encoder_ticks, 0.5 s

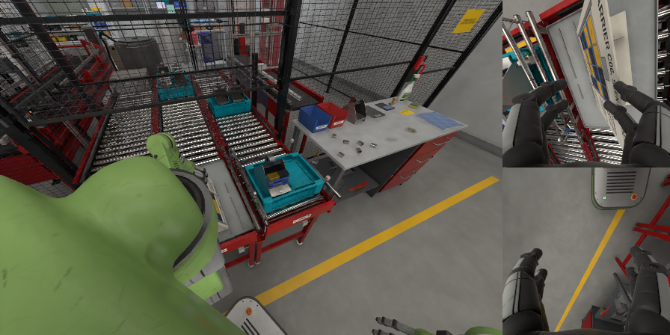R joints 19 -33 54 97 107 163 -2, 352 -292 199, 0 0 -100, 0 100 0, 126, tips 18 -74 147, 18 74 147, -18 74 147, -18 -74 147. L joints 72 -4 67 53 124 165 1, 280 581 272, 25 -15 -96, -72 64 -28, 69, tips 18 49 145, 18 -37 146, -18 -37 147, -18 37 147. Torso joints 839. Base. Head 43 46. Camera 85 54 888, 51 48 -72, 68 -73 0
2263,1677,2657,3149,3263,3900,2024,126,18,-74,147,18,74,147,-18,74,147,-18,-74,147,2862,2001,2808,2652,3454,3923,2055,69,18,49,145,18,-37,146,-18,-37,147,-18,37,147,839,0,0,2048,2537,2569

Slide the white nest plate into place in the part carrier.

2256,1674,2668,3142,3255,3907,2024,126,18,-74,147,18,74,147,-18,74,147,-18,-74,147,2707,1959,2837,2698,3368,3918,2107,56,18,32,146,18,-44,146,-18,-44,147,-18,43,147,837,0,0,2047,2537,2569
